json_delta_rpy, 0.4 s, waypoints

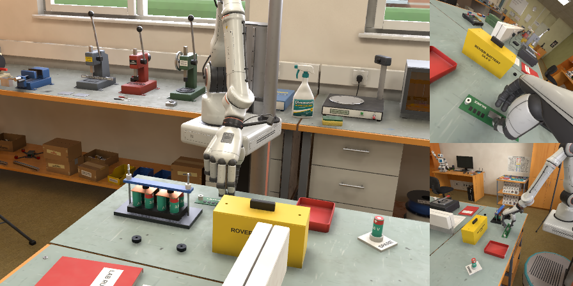R 449 270 51, 0 1 -100, 98 22 1, 25, tips 21 43 176, 34 90 178, 9 89 178, -14 57 93, -31 56 84. Base. Camera 1650 927 686, -81 -48 -33, -52 85 2

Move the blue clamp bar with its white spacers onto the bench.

{"arm": {"position": {"x": 0.4, "y": -0.1, "z": 4.9}, "rotation": {"roll": -0.1, "pitch": 0.1, "yaw": 0.0}, "grip": 0.20, "thumb": {"thumb_x": 0.6, "thumb_y": -3.0, "thumb_z": 0.0}, "index": {"index_x": 0.0, "index_y": 3.0, "index_z": 0.0}, "middle": {"middle_x": 0.0, "middle_y": 3.0, "middle_z": 0.0}, "ring": {"ring_x": -0.1, "ring_y": 0.1, "ring_z": 0.2}, "little": {"little_x": 0.9, "little_y": 0.0, "little_z": -0.1}}, "base": {"forward": 0.0, "left": -0.1, "turn_left": 0.0}}
